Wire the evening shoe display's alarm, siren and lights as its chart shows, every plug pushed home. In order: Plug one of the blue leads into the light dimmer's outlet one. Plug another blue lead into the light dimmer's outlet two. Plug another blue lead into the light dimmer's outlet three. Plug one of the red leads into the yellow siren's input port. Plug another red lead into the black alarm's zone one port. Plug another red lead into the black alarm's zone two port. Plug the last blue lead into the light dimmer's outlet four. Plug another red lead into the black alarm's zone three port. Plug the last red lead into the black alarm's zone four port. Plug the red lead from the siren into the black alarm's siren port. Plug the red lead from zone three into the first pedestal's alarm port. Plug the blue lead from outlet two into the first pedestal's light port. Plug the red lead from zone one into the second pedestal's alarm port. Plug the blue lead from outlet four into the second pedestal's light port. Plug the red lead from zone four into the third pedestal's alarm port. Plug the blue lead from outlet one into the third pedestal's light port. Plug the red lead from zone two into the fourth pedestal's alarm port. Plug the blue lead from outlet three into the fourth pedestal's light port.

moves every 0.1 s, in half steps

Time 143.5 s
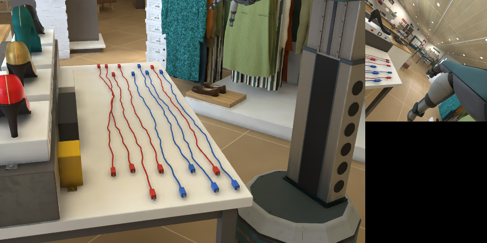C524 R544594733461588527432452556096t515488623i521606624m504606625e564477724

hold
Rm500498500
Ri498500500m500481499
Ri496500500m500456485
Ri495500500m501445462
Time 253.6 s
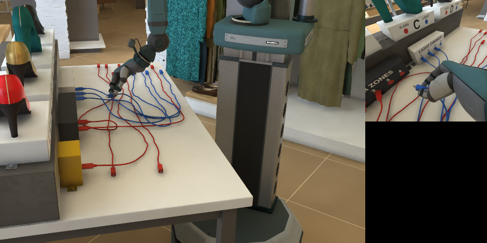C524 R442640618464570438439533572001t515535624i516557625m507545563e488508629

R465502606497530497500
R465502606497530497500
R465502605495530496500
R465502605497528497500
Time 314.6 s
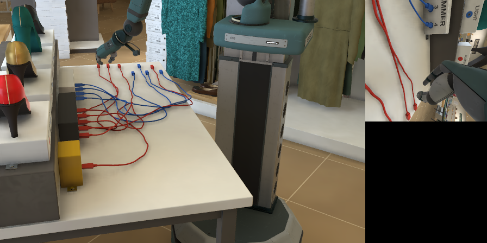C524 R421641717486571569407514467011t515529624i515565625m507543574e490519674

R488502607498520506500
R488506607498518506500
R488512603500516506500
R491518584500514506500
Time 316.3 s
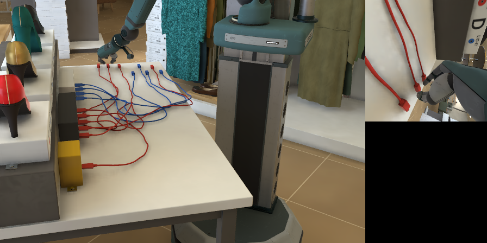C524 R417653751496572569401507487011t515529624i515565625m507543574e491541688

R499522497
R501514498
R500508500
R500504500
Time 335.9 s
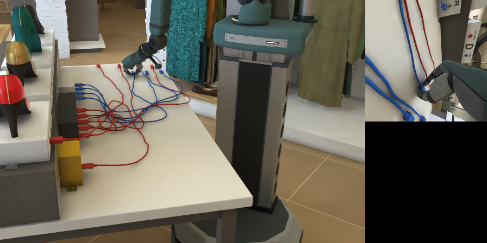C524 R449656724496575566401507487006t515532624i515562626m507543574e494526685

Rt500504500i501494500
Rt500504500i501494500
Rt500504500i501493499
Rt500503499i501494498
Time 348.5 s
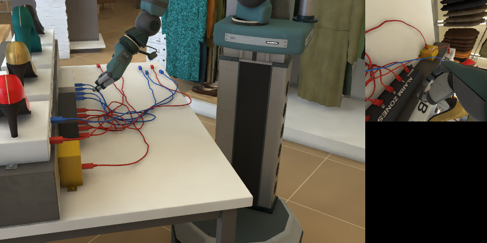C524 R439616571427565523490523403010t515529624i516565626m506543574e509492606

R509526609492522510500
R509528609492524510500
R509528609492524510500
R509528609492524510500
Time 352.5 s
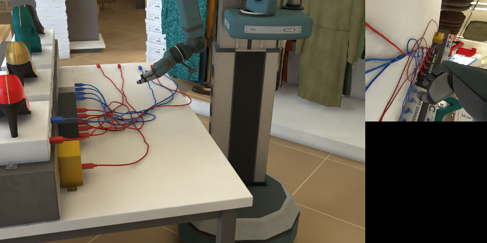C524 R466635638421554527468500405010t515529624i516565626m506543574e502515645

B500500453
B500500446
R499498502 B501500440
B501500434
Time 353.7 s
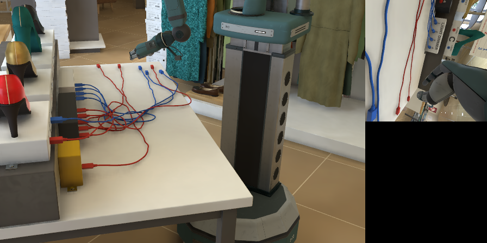C524 R455634712453554570417500444010t515529624i516565626m506543574e488515694

B500500426
R502500501 B500500430
B500500435
B501500441
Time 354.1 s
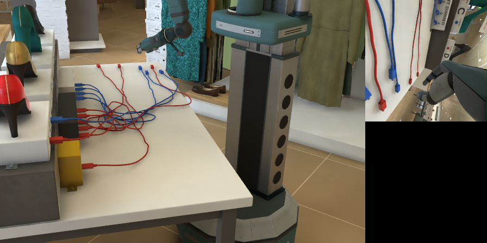C524 R462634735469554578407500463010t515529624i516565626m506543574e491515712

B501500448
R500500500 B500500456
B500500464
B500500472
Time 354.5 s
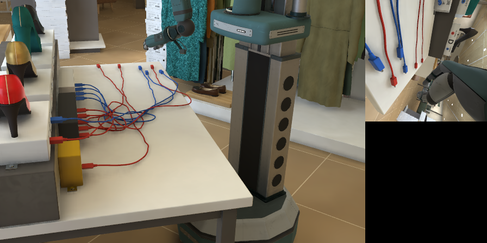C524 R468634749479554581403500475010t515529624i516565626m506543574e494515723

R499500497 B500500482
B500500491
hold
hold
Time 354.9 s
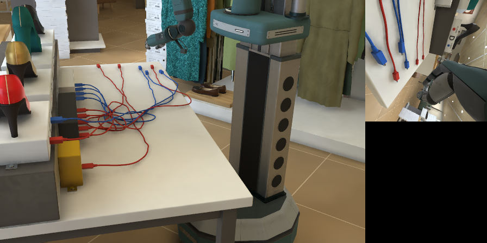C524 R469634751481554582403500477010t515529624i516565626m506543574e495515725

R500502500
R499512497494502500500
R497524497488504497500
R497532497484506496500
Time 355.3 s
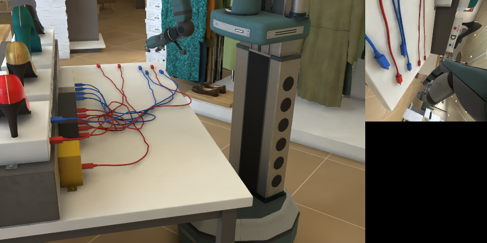C524 R469638750483559579402500479010t515529624i516565626m506543574e495516725

R498536495480508496500
R496534494480508496500
R496530494483506495500
R498524495486506497500
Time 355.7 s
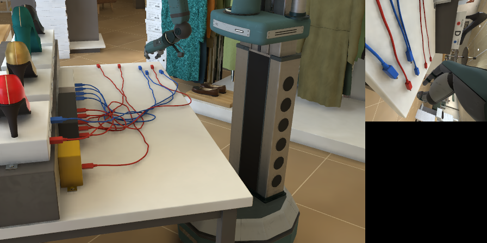C524 R469646749489570571401500484010t515529624i516565626m506543574e494518726

R499518497492504499500
R498512499496502499500
R498506499
R498502499498500499500
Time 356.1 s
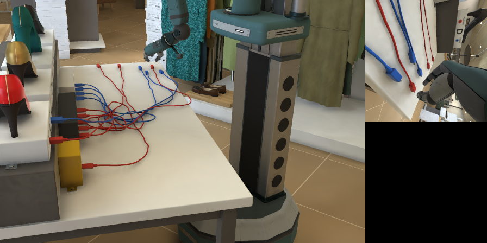C524 R469648749490572569401500486010t515529624i516565626m506543574e493520726

hold
R500500500
hold
R500504500
R499518502496504500500
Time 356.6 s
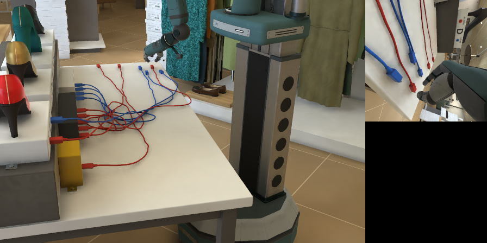C524 R468649749490573568401500486010t515529624i516565626m506543574e493520726

R499532504491506501500
R499532504492506499500
R497524501
R500516500
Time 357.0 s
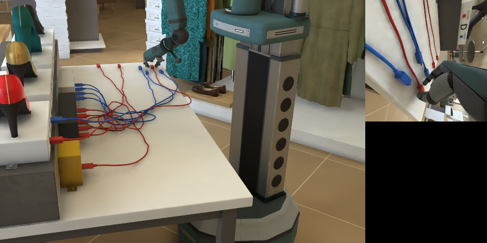C524 R468655749493576565401500489010t515529624i516565626m506543574e492525727

R500510500
hold
hold
Rt500504500i500494500
hold
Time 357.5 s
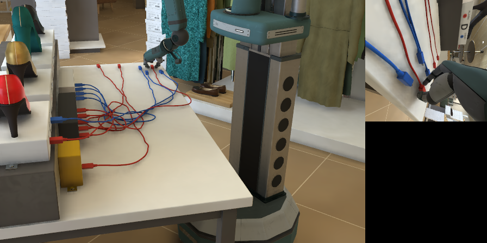C524 R468656749493576565401500489009t515530624i515564626m506543574e491526728

Ri501493499
Rt500504500i501492499
hold
Rt500501500i501495500
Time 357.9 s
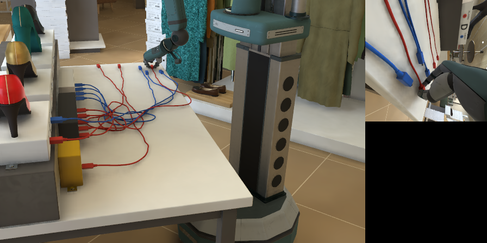C524 R468656749493576565401500489003t515534624i515559626m506543574e491526728

Rt500505498i501493497
Rt501511496i502487495m500500497
Rt502516494i503483492
Rm500500497
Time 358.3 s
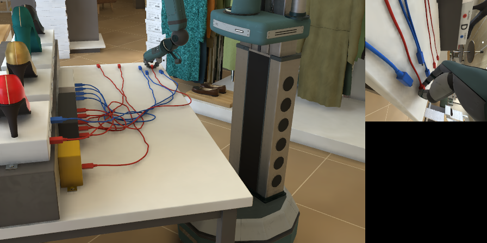C524 R468656749493576565401500489001t515535624i516558625m506543572e491526728

R501490498i503483494m500500497
R501470498m500500497
R492452493501496498500t501512496i502486495m500500497
R476440478501490498500t501507498i502491497m500500497
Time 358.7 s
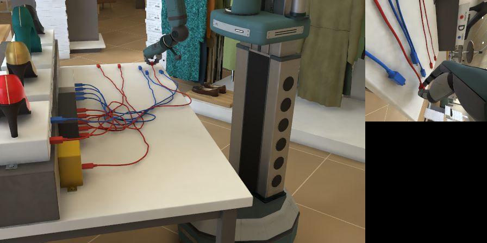C524 R468650749492576565401500488001t515535624i516557626m506544568e493520726

R460438461501484498500t501506499i501493498m500500497
R444444446501478496500m500500497
R432450437502474494500t501507498m500500497
R428456431502474494500t501508498i501492497m500501498
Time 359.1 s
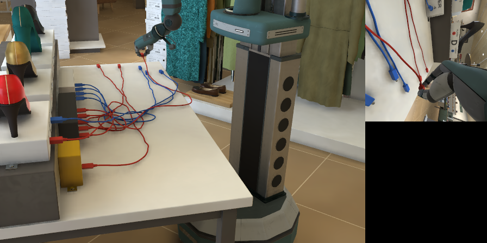C524 R456638738485575564404503473002t515534624i516557626m506544565e494507713

R427460428502474494500m500501498
R427462428502474494500t501510497i502490496
R429464425501474496500t501512496i502489496
R433466418501474496500t501513496i502487496
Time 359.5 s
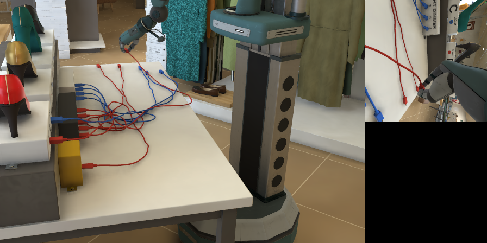C524 R440630723475574562411508455002t515534624i516557625m507545563e495499701

R441468410504472495500t501515495i502486495
R449470405504472495500t502516495i503484494
R460474400504472495500
R470478396504472495500
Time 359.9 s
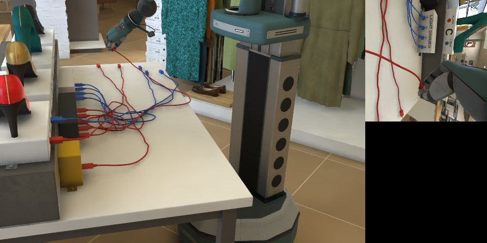C524 R429623703465574558423513438001t515535624i517557626m507545563e496495689

R485484391504472495500i502484493
R494488388504472495500
R503492389506470496500
R509494390506470496500
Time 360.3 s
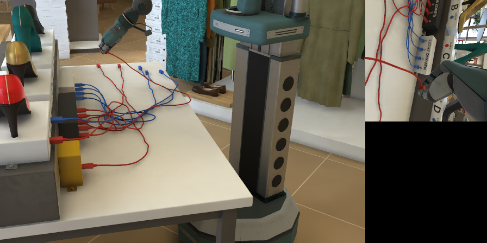C524 R427620680456573553439518423001t515535624i517557625m507545563e498493678

R513494389503470497500
R516496388503470497500
R518496389506470496500
R516496388506470496500
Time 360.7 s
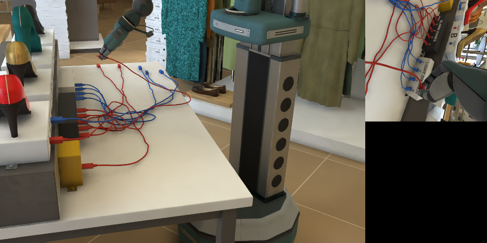C524 R429619657447572545458524412001t515535624i517557625m507545563e501491668

R516496388505470498500
R516496388505472498500
R517496391505472498500
R518496389505472498500
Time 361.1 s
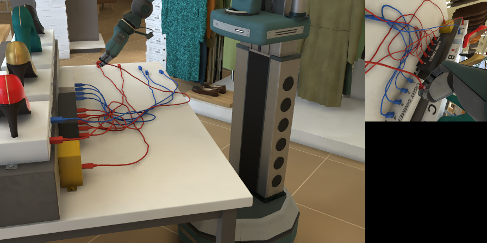C524 R432618634439571536478529407001t515535624i517557625m507545563e504492658

R518496389505472498500t503516494
R518496389505472498500
R518494389505474498500
R517494391505476498500
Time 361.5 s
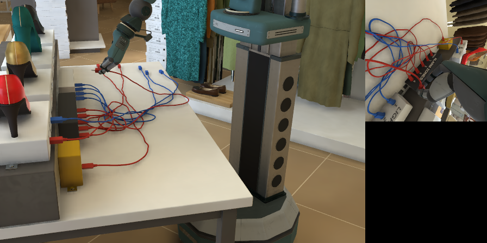C524 R435617610434570526498533406001t515535624i517557625m507545563e507494649

R517496391504476500500
R517496391504476500500
R515496390504478500500
R513496389504478500500
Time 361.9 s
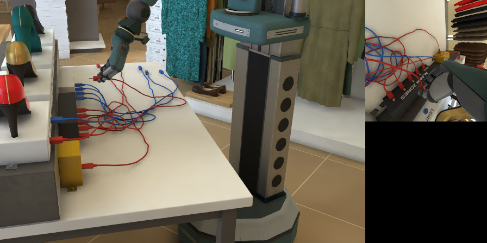C524 R438616586431570518514537408001t515535624i517557625m507545563e509498639

R509498390504480500500
R500500390504482501500
R488504405502488501500
R472508433502494501500
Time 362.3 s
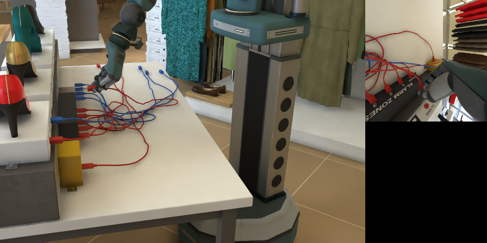C524 R437616564429569511526540412001t516535624i517557625m507545563e509507630

R467510459
R469508479
R478506491
R486504497500502500500t503513496i501487495
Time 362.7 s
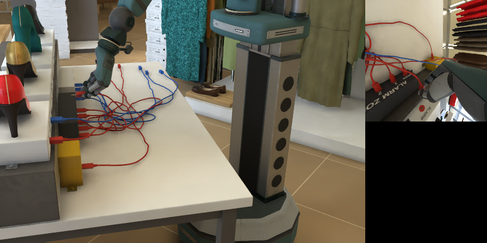C524 R430618558428569511526541413001t516535624i517557625m507545563e506514627

Rt503508498i501492498
R498500499t502506498i500494498
Ri501493498
hold
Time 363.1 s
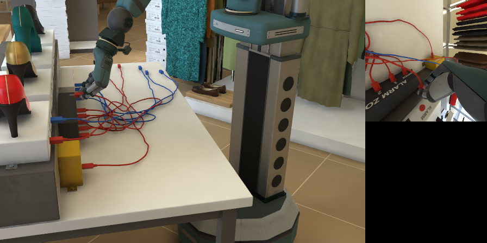C524 R429619558429569511526541412002t517534624i516558626m507545563e505515627

hold
hold
hold
R478502500499502502500
R459506501499502504500
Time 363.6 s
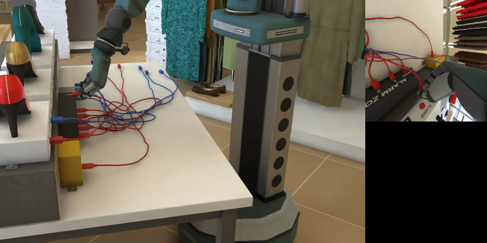C524 R426619558428569512525541412002t517534624i516558626m507545563e505516627

R459508501499502504500
R467504502499502504500t499507498
R478502502499502502500
R487500499
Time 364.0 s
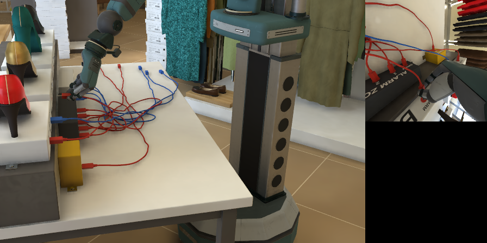C524 R420620558427568512523541411002t516535624i516558626m507545563e501521627

R496500500
hold
hold
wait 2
R500500500
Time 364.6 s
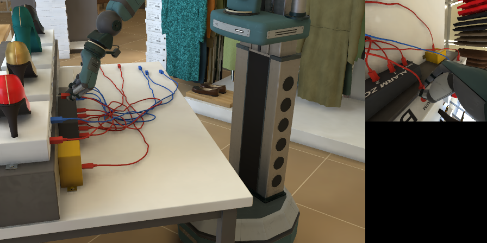C524 R420620558427567512523541411002t516535624i516558626m507545563e501521627

R498500499498502499500
R496502499496504500500
R496502499496504500500
R496500500496504500500
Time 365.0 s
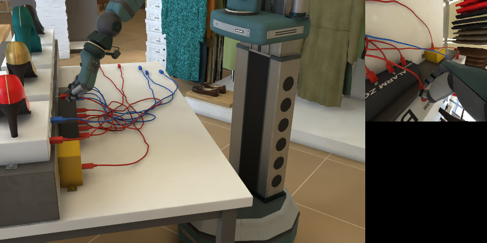C524 R419620558427568512520538410002t516535624i516558626m507545563e501521627

R496498500496504500500
R492500499
R488500497
R488500497
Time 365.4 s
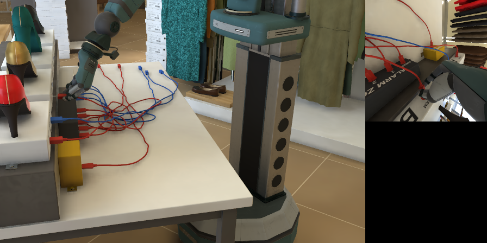C524 R417620557427568512519537409002t516535624i516558626m507545563e500522627

R490500498
R492500499502500501500
R490500498i502491497
Rt499509497i502489496
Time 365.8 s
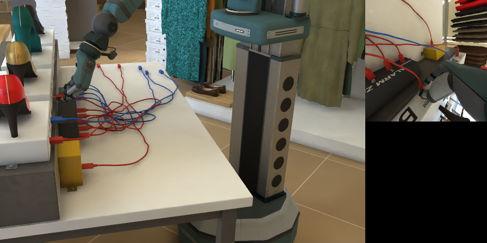C524 R416620557427568513519538409002t516534624i516558626m507545563e500524626

Rt499511497i502488496
Rt500512496i502487495
Rt501514495i502485494
Rt501516495i502484494
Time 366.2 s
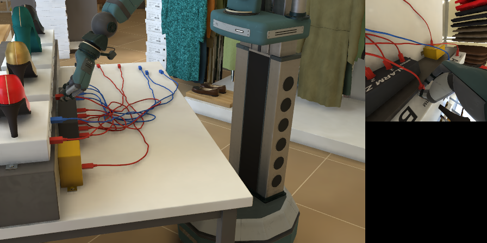C524 R415620557427568513519538409002t515534624i516557625m507545563e500524626

hold
Rt502516495
hold
R496500500502498501500t503521491i504479490
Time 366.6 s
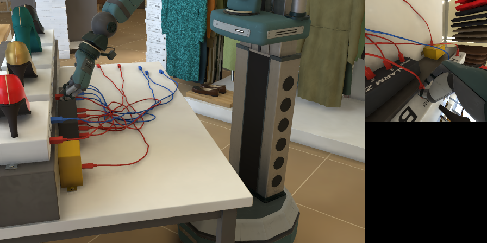C524 R415620557427567513519538409001t515535624i516557625m507545563e500524626

R490500498504498500500t503527488i505473487
R484498498504496500500
R481498499506496500500t503528488
R481498499506494500500t504526488
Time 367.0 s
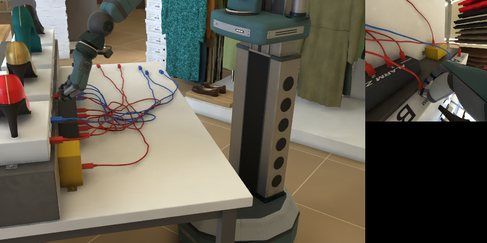C524 R414620557427567514522542412000t516537623i517555625m507545563e499527626

R479498498506496500500
R477500499504498500500
R478500500502498501500t502526489i504473486
R483500500502498501500
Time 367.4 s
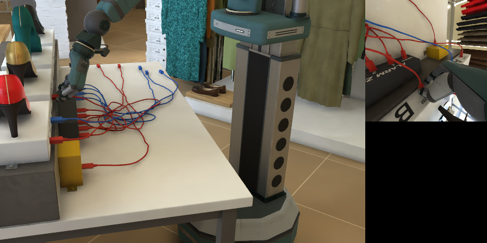C524 R412620556427567514524545414000t517537623i517557625m507545563e498529626

R482500502502498501500
R482500502
R483500500495504502500
R487500499490508503500
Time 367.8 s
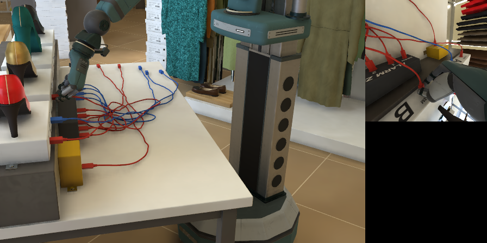C524 R412620556427567514523544413000t517536624i517557625m507545563e498530626

R493500502490506503500
R497502501493504502500
R502502501493506502500
R504502501493506502500
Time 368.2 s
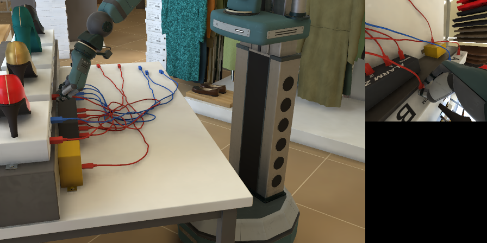C524 R413620556427567513519539410000t515536624i517557625m507545563e498527626

R503502499
hold
R502500501500500500500t505523491i504477489
Rt504515495i502484494m500501499
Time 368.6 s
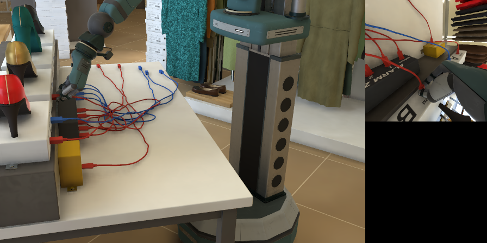C524 R413620556427567513519538409001t514535624i516557625m507545563e499526626

R500500500t504512496i502487495
hold
Rt502507498i501493498
R498500499t500501500i500499500
Rt500499500i500502500m500499501
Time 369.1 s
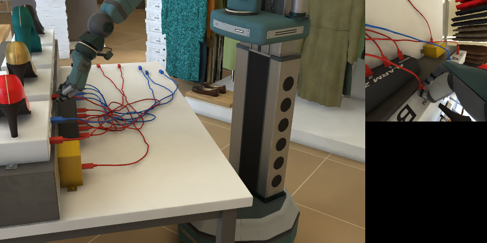C524 R413620556427567513519538409003t515534624i516558626m507546562e499527626

R498500499t500497500i500504500
R504494500t500495500i499507500m500499502
R520480499500498500500t500495500i499506500m500499505
R535464505t500498500m500499504
